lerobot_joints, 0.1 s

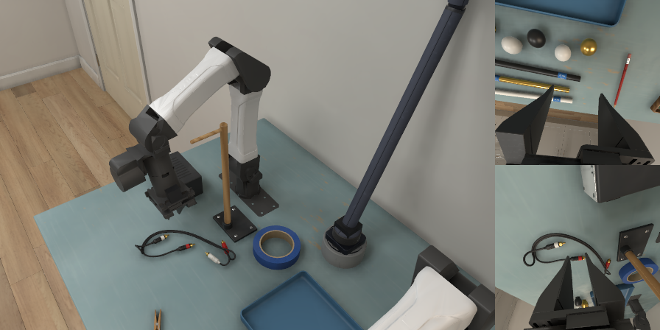R joints 3 -3 119 68 76 -85, 292 -289 68, -7 24 -97, -100 4 8, 26. L joints 1 21 80 75 89 -1, 398 291 112, 5 -3 -100, 4 100 -2, 75. Camera 559 381 831, -44 -61 -66, -81 59 0
{"right_j1.pos": 2.7, "right_j2.pos": -3.4, "right_j3.pos": 119.0, "right_j4.pos": 68.0, "right_j5.pos": 75.7, "right_j6.pos": -85.1, "right_grip.pos": 34, "left_j1.pos": 0.9, "left_j2.pos": 21.4, "left_j3.pos": 80.5, "left_j4.pos": 74.9, "left_j5.pos": 88.6, "left_j6.pos": -1.2, "left_grip.pos": 100}

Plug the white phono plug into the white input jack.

{"right_j1.pos": 2.7, "right_j2.pos": -6.5, "right_j3.pos": 123.7, "right_j4.pos": 67.2, "right_j5.pos": 74.1, "right_j6.pos": -96.4, "right_grip.pos": 34, "left_j1.pos": 0.9, "left_j2.pos": 21.4, "left_j3.pos": 80.5, "left_j4.pos": 74.9, "left_j5.pos": 88.6, "left_j6.pos": -1.2, "left_grip.pos": 100}
